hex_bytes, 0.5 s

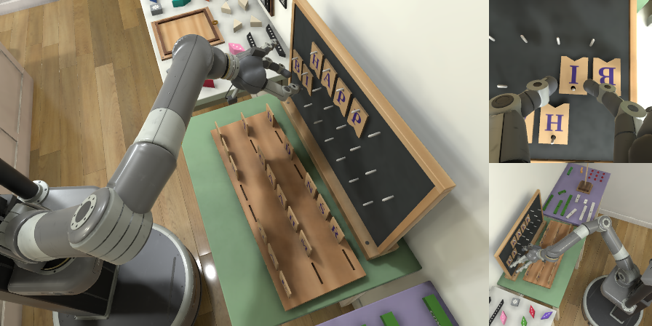R 69 611 636, 79 55 27, -32 0 95, 37, tips 0 -31 176, 30 125 157, 0 29 178, -30 125 157. Base. Camera 851, -7 85 53, 100 8 0

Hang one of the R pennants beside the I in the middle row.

9C42CD8057ED9077E3C08800800800800800800800800800800800800800800800
